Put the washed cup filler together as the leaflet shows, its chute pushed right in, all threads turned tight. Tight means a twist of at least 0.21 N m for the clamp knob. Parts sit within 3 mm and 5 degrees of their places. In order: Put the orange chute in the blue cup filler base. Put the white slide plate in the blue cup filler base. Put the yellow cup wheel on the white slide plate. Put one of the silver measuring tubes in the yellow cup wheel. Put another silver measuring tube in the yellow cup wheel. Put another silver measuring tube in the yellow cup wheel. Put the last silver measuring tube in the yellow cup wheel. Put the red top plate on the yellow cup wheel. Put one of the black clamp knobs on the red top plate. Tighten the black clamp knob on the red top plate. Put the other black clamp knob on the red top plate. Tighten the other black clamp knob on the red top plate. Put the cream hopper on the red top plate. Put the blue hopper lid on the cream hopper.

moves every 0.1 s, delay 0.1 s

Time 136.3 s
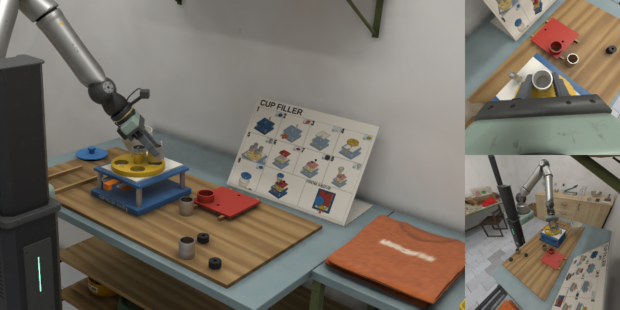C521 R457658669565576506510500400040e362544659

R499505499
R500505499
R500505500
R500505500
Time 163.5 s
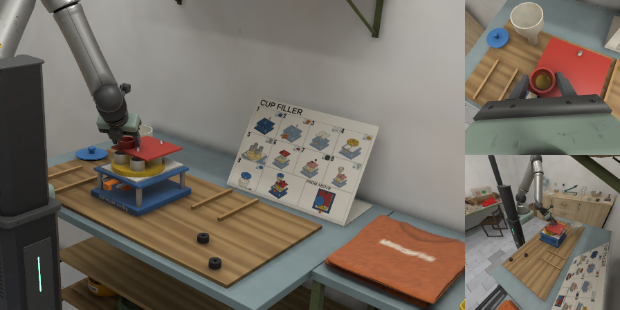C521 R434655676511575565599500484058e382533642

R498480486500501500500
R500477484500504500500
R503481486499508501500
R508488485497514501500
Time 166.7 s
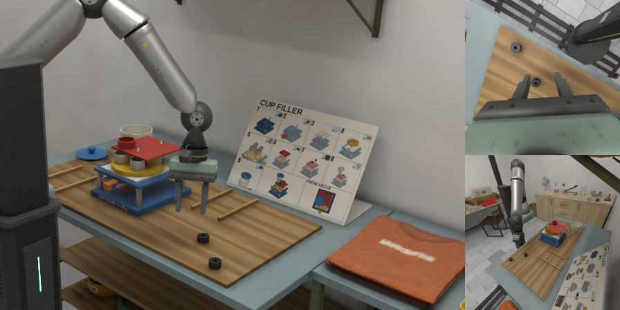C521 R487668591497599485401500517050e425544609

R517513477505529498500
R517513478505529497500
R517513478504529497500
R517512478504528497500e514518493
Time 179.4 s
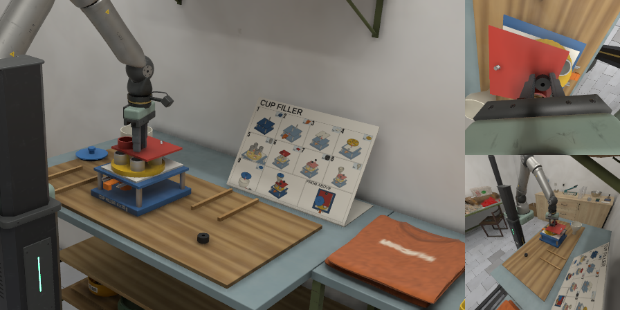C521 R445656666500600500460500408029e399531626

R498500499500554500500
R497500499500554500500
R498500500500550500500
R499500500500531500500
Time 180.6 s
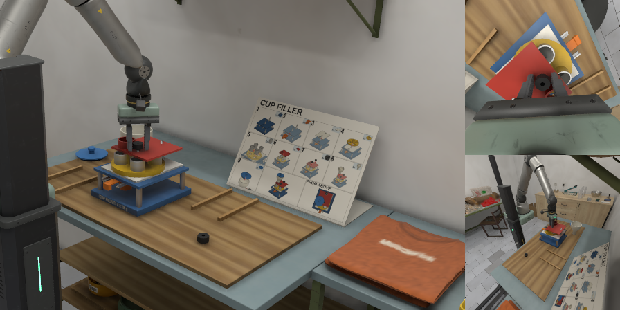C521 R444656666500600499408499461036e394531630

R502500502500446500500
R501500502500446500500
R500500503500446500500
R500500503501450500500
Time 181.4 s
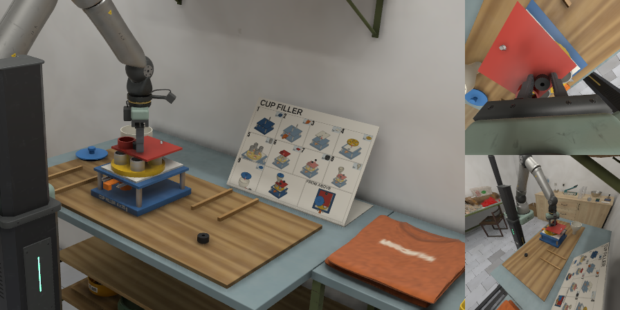C521 R445656667501600500513500401036e402531623

R499500497500553500500
R499500498500554500500
R498500498500554500500
R498500498500555500500
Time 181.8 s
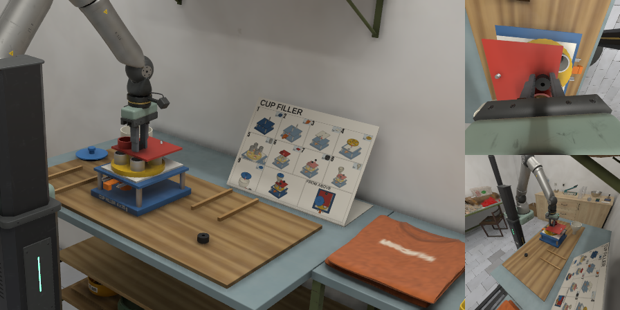C521 R444656666500600500442500418028e397531627

R498500499500554500500
R498500499500546500510
R500500500500508500508
R501500500499467500500
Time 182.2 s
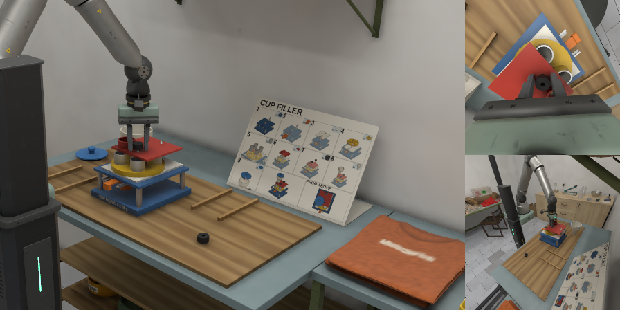C521 R444656666500600500401500484038e393531632

R503500501500449500500
R502500502500445500500
R502500502500445500500
R501500502500446500500
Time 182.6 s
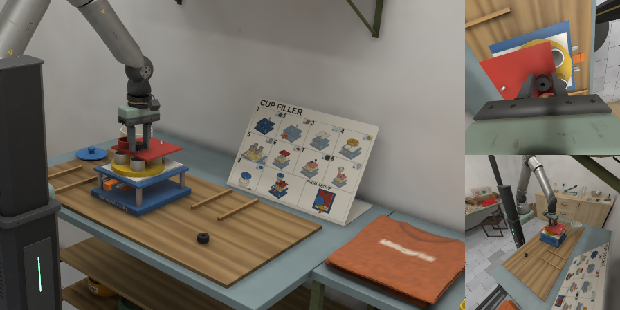C521 R444656666500600499431500427036e396531628

R501500502500446500500
R500500503500450500500
R500500502500469500500
R500500500500494500464
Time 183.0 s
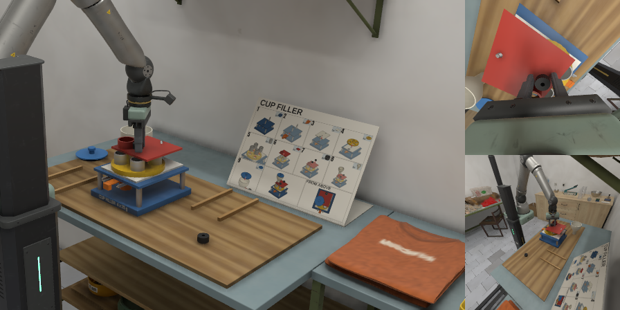C521 R445656667501600499506499400036e401531624

R500500498500522500500
R500500498500544500500
R499500497500553500500
R499500498500554500500
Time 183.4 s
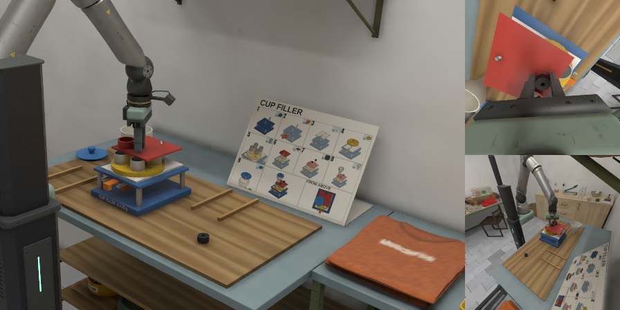C521 R445656667501600499480499402029e400531625

R499500498500555500500
R498500498500554500500
R498500499500554500500
R498500499500547500510
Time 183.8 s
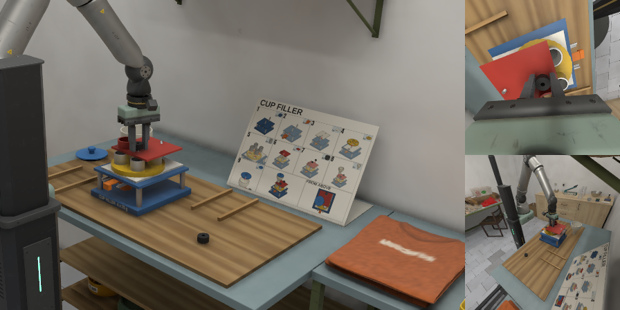C521 R444656666500600499414500449029e395531630

R500500500500508500507
R502500500500466500500
R503500500500448500500
R502500502500446500500
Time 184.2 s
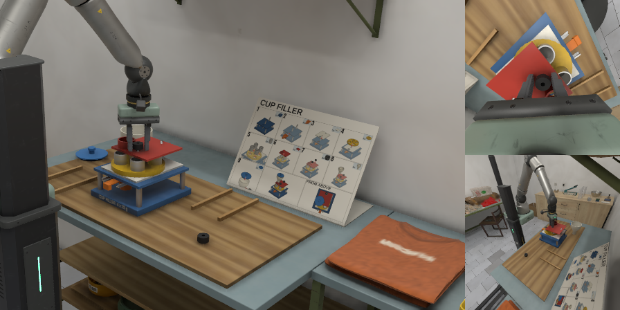C521 R444656666500600499408499461036e394531631

R501500503500446500500
R501500502500446500500
R501500502501446500500
R501500503501450500500
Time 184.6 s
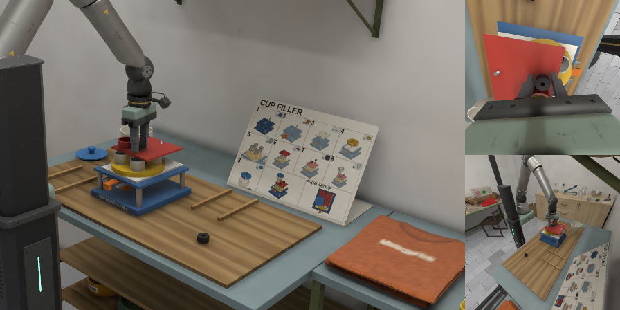C521 R445656666500600499467499406036e399531626

R500500502500469500500
R500500500500493500464
R500500498500522500500
R500500497500545500500
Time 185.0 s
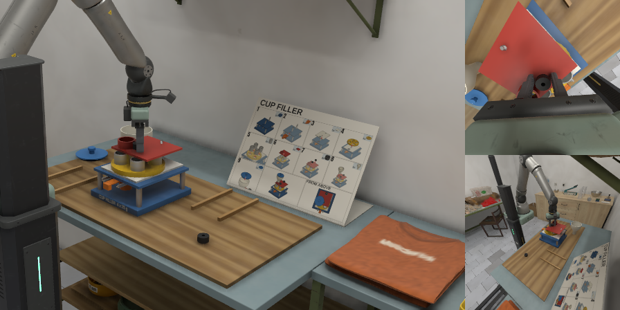C521 R445656667501600500513500401034e402531623

R499500498500553500500
R499500498500554500500
R498500498500554500500
R498500498500554500500
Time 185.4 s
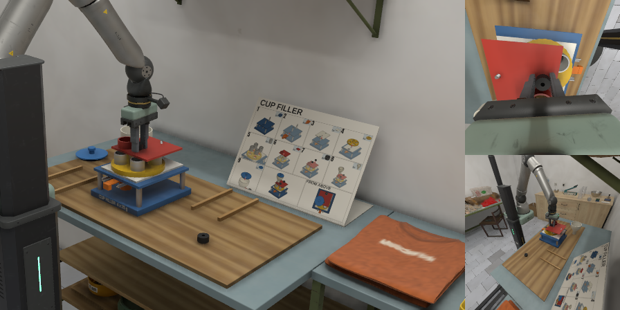C521 R445656666500600500442500419029e397531627

R498500499500554500500
R498500499500547500510
R500500500500508500507
R501500501500466500500
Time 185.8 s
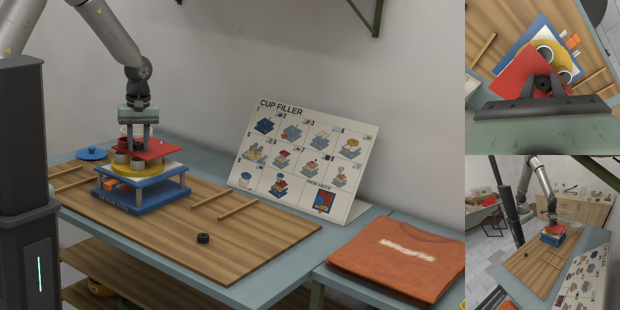C521 R444656666500600500401500484039e392531632

R503500501500449500500
R502500501500446500500
R501500502500445500500
R501500502500446500500
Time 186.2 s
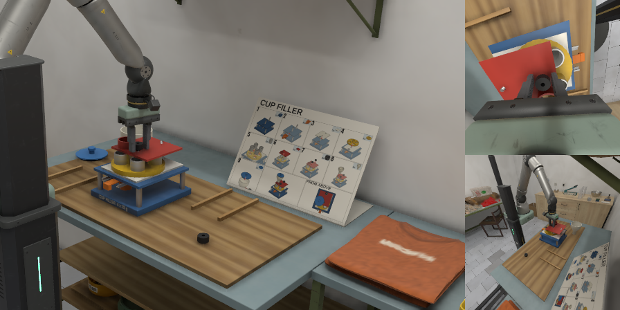C521 R444656666500600499431500427036e396531628

R501500503500446500500
R501500503500450500500
R500500501500469500500
R500500500500493500464
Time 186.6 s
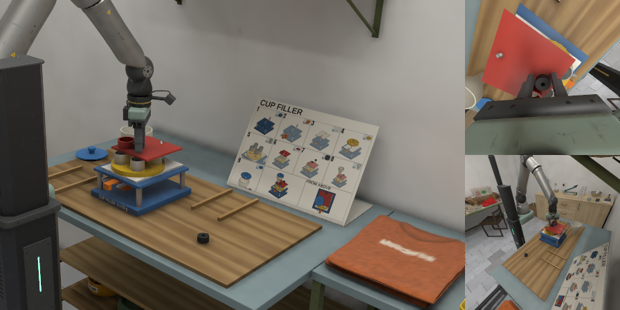C521 R445656667501600500506499400036e401531624

R500500499500522500500
R500500498500545500500
R499500497500553500500
R499500498500554500500
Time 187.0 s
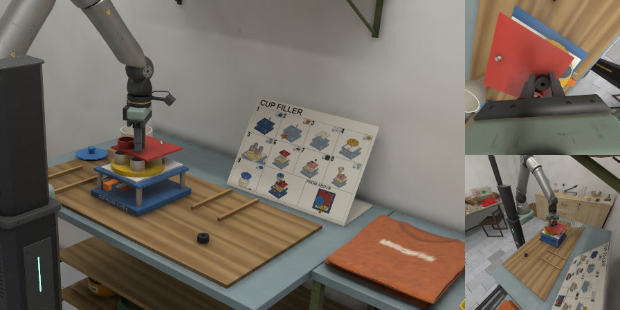C521 R445656667500600499480499402029e400531625

R499500498500554500500e492500508
R498500498500554500500
R498500499500554500500
R498500499500550500500
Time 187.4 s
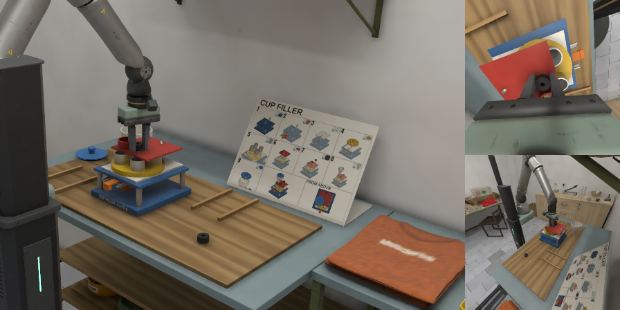C521 R444656666500600499414499449029e395531629

R499500499500531500500
R500500500500510500500
hold
hold
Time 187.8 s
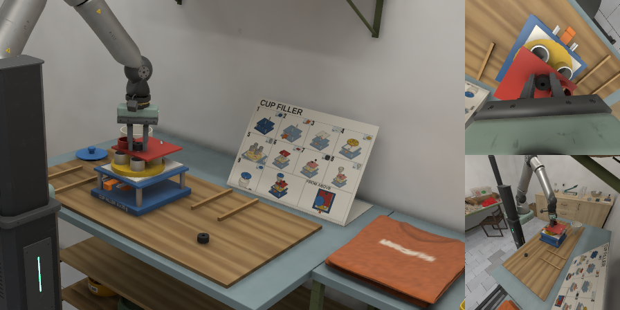C521 R443656666499600500400499495029e393531632

R501500500500477500510
R502500500500454500507
R503500501500446500500
R502500502500445500500
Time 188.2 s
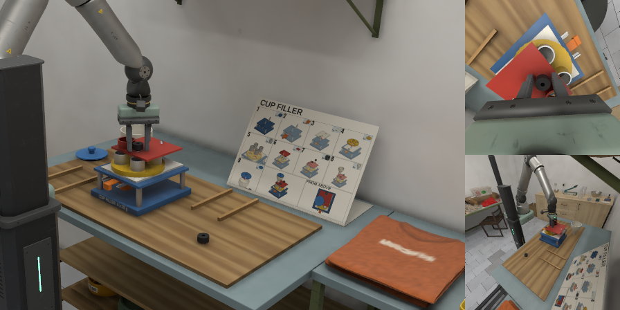C521 R444656666500600499408499462036e395531630

R501500502500446500500
R501500502501446500500
R501500503501446500500
R501500503500450500500
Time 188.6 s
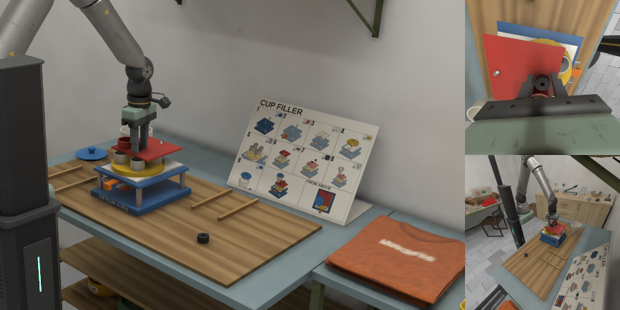C521 R445656666500600499467500405036e399531625

R500500502500470500500
R500500500500494500464
R499500499500522500500
R499500498500544500500
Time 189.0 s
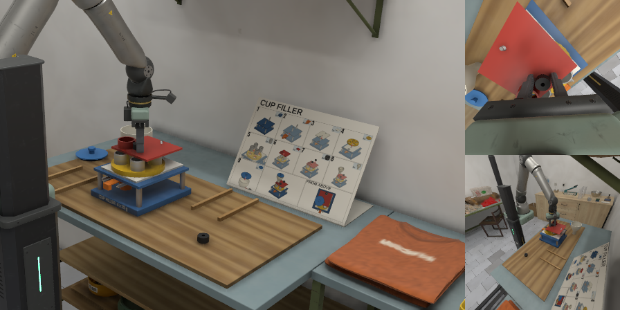C521 R445656667501600500513499401034e402531623

R499500497500553500500
R499500498500554500500
R498500498500554500500
R498500498500554500500
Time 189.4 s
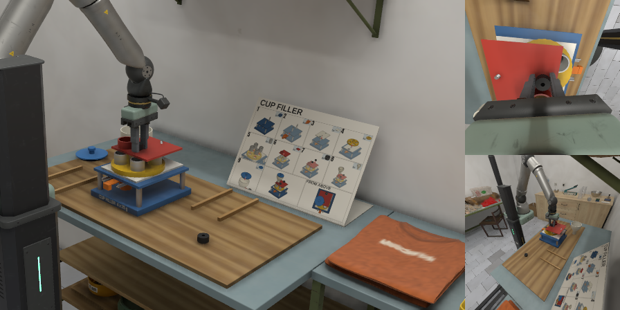C521 R445656666500600499442499419029e398531627

R498500499500554500500
R498500500500546500510
R500500500500507500507
R501501500500467500500
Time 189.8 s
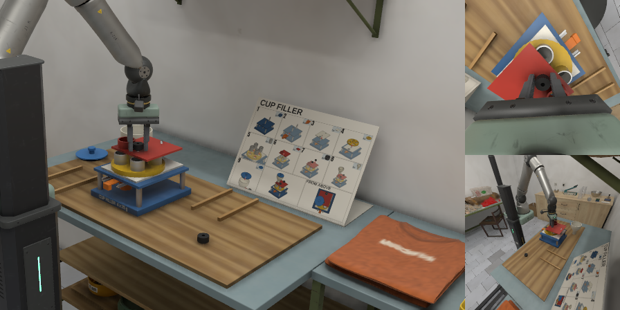C521 R444656666500600500401500484039e393531632

R503500500500449500500
R502500501500446500500
R502500502500446500500
R502500503500446500500
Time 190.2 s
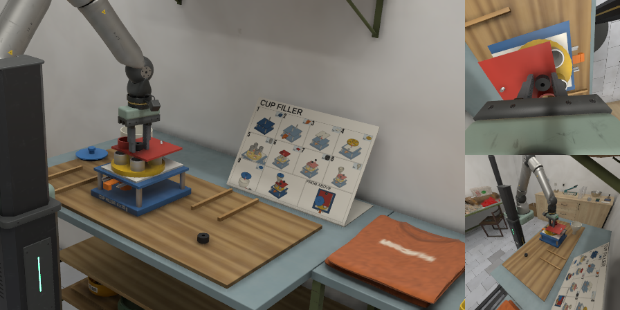C521 R444657666500600499432499427036e397531628

R501500503500446500500
R500500502501450500500
R500500501501469500500
R500500500500494500464
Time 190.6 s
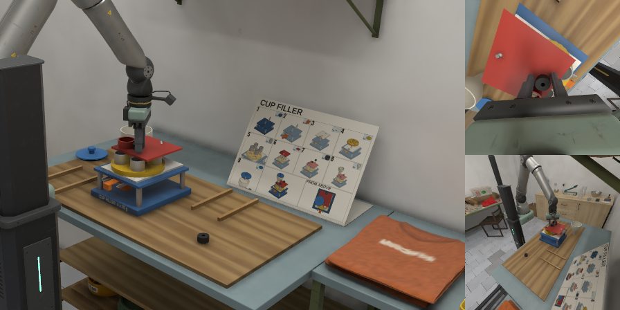C521 R445657667500600500506500400036e402531623

R499500500500522500500
R499500499500544500500
R499500497500553500500
R499500498500554500500
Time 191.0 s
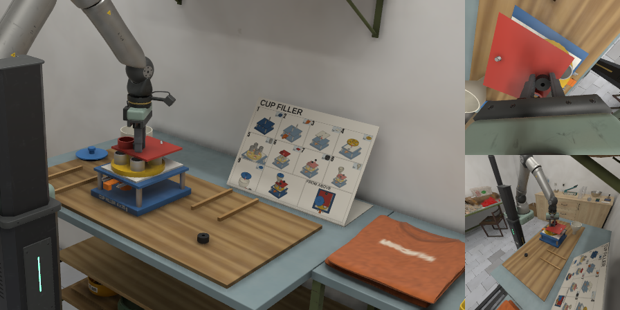C521 R445657667500600500480500402028e400531625

R498500498500554500500
R498500498500554500500
R498500499500554500500
R498500500500547500510
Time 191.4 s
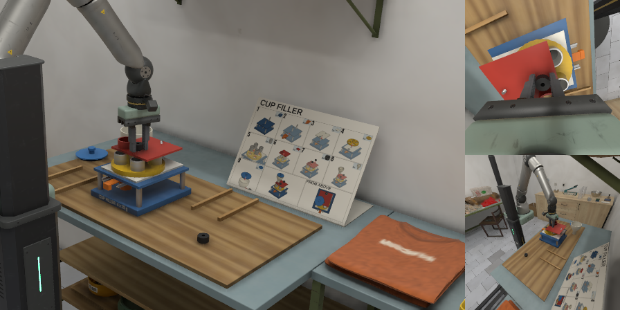C521 R444657666500600500414500449028e395531630

R500500500500508500508
R501500500500466500500
R502500500500449500500
R502500502500446500500
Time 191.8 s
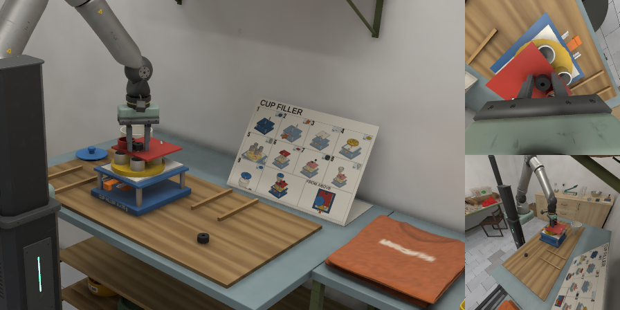C521 R444657666500600500408500461036e394531630

R502500503500445500500
R502500502500446500500
R501500502500446500500
R500500502500449500500
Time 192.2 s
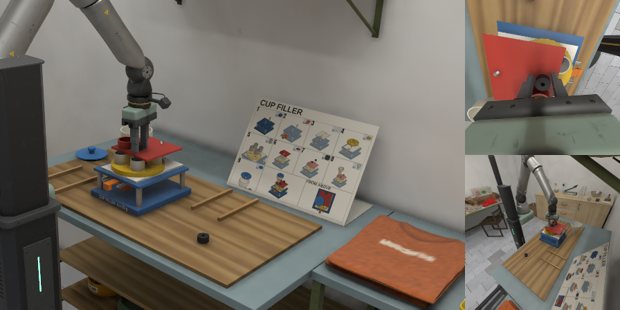C521 R445657667500600499467499406036e399531626

R500500502500469500500
R500500501500494500464
R500500499500522500500
R499500498501544500500
